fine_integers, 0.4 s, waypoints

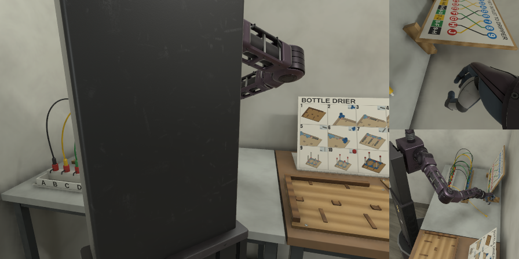R 438 -511 166, 29 -55 -78, 95 29 15, 12, tips 14 22 90, 14 57 92, 6 36 62, -8 34 55, -18 33 50. Base. Camera -447 138 420, 83 -48 -27, -50 -86 -1
43777,-51077,16642,15366,19716,-3627,1163,1435,2245,9036,1420,5686,9177,550,3648,6220,-814,3353,5517,-1810,3296,5012,0,0,0

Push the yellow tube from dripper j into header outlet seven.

41503,-50921,14970,15743,20812,-4922,1187,1427,2241,9038,1398,5690,9178,551,3636,6182,-818,3397,5464,-1797,3297,5022,12,14,1
